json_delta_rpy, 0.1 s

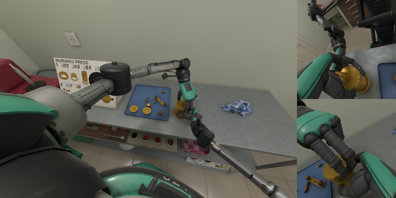R 495 -5 43, 36 79 -49, 91 -42 0, 50, tips 15 13 124, 24 76 125, 6 78 125, -10 43 56, -22 42 51. L 494 -3 99, 0 -2 -100, 73 69 -1, 61, tips 13 -8 124, 24 -85 125, 6 -84 125, -10 -42 56, -22 -41 51. Base. Head 23 46. Camera 102 32 559, 59 27 -76, 39 -92 -3

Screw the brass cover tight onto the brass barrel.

{"right": {"grip": 0.36}, "left": {"rotation": {"roll": -0.1, "pitch": 0.0, "yaw": -0.3}, "grip": 0.62, "thumb": {"thumb_x": -1.0, "thumb_y": 5.1, "thumb_z": 0.0}, "index": {"index_x": -0.2, "index_y": -4.1, "index_z": 0.0}, "middle": {"middle_x": 0.0, "middle_y": -3.1, "middle_z": 0.0}}}
